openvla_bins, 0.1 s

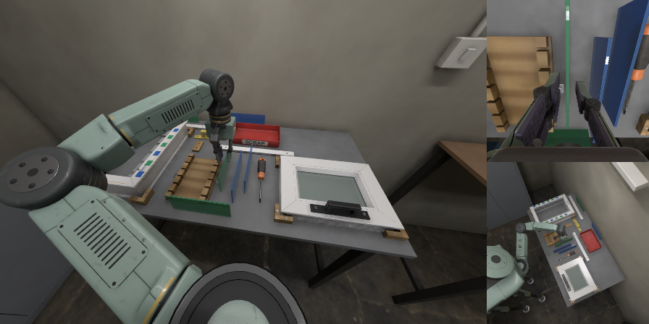R -69 -21 588, 0 72 69, 99 11 -11, 22. Base. Head -4 44. Camera 489, 0 -72 -70

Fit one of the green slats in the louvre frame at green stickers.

128 130 132 128 128 128 47 128 128 128 128 128
